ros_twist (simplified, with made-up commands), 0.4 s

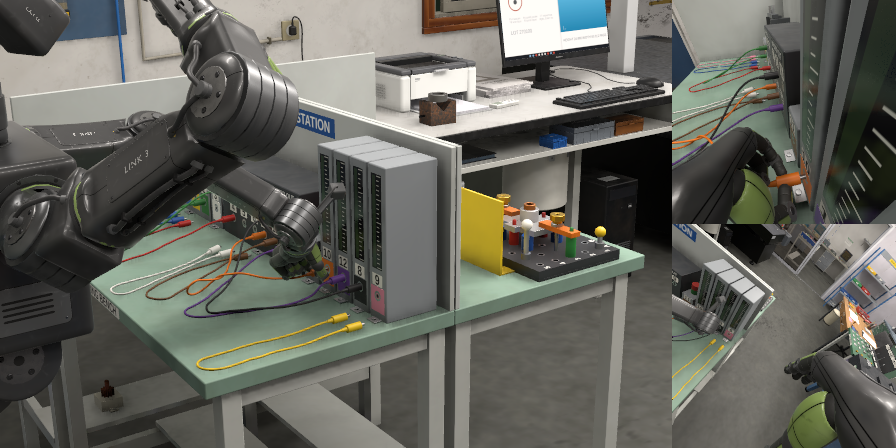R 301 -167 440, 0 0 -100, 100 0 0, 96, tips 15 -12 123, 21 106 124, 4 106 125, -13 107 122, -28 104 102. L 621 183 35, 52 7 -85, 11 -99 -1, 2, tips 16 -34 107, 18 -57 108, 7 -45 62, -10 -43 56, -22 -42 51. Base. Camera -263 -1325 710, 50 81 -31, 85 -53 -3

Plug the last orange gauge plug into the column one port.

right_twist: {linear: {x: 0.001, y: 0.000, z: 0.000}, angular: {x: 0.00, y: 0.00, z: 0.00}}
right_gripper: {position: 0.096}
right_thumb: {thumb_x: 0.000, thumb_y: 0.000, thumb_z: 0.000}
right_index: {index_x: 0.000, index_y: 0.000, index_z: 0.000}
right_middle: {middle_x: 0.000, middle_y: 0.000, middle_z: 0.000}
right_ring: {ring_x: 0.000, ring_y: 0.000, ring_z: 0.000}
right_little: {little_x: 0.000, little_y: 0.000, little_z: 0.000}
left_twist: {linear: {x: 0.009, y: 0.001, z: -0.001}, angular: {x: 0.00, y: 0.00, z: 0.00}}
left_gripper: {position: 0.000}
left_thumb: {thumb_x: 0.000, thumb_y: -0.010, thumb_z: -0.006}
left_index: {index_x: 0.003, index_y: 0.009, index_z: -0.006}
left_middle: {middle_x: 0.000, middle_y: 0.000, middle_z: 0.000}
left_ring: {ring_x: 0.000, ring_y: 0.000, ring_z: 0.000}
left_little: {little_x: 0.000, little_y: 0.000, little_z: 0.000}
cmd_vel: {linear: {x: 0.000, y: 0.000}, angular: {z: 0.000}}
